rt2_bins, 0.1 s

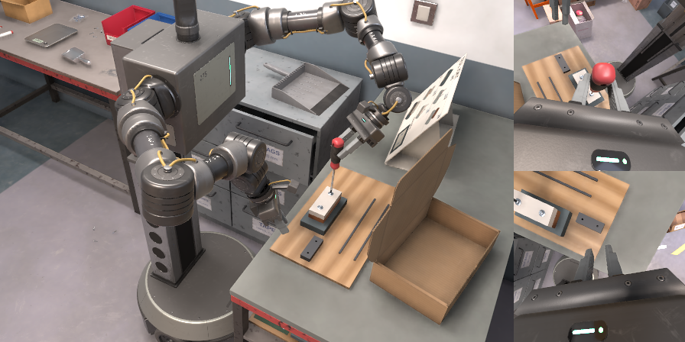R 462 -223 148, 37 22 -90, 53 -85 1, 22. L 511 31 239, -52 -52 -68, -71 70 1, 32. Base. Camera 813 -1037 1114, -35 66 -66, 88 47 0

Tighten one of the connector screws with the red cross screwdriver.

0 128 128 128 128 128 128 204 128 128 128 128 128 129 209 128 128 128
